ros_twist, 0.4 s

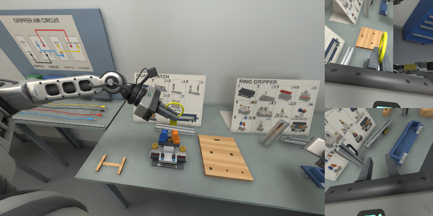R 500 -387 159, 68 -45 -58, -55 -84 0, 32. L 384 101 252, 22 -82 -52, -97 -26 0, 5. Base. Head 22 38. Camera 120 33 495, 73 30 -61, 38 -92 0

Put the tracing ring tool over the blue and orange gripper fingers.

right_twist: {linear: {x: 0.000, y: 0.000, z: 0.000}, angular: {x: 0.00, y: 0.00, z: 0.00}}
right_gripper: {position: 0.032}
left_twist: {linear: {x: -0.009, y: 0.010, z: -0.051}, angular: {x: 0.01, y: 0.00, z: 0.01}}
left_gripper: {position: 0.000}
cmd_vel: {linear: {x: 0.000, y: 0.000}, angular: {z: 0.000}}
head: {pan: 0.00, tilt: 0.00}
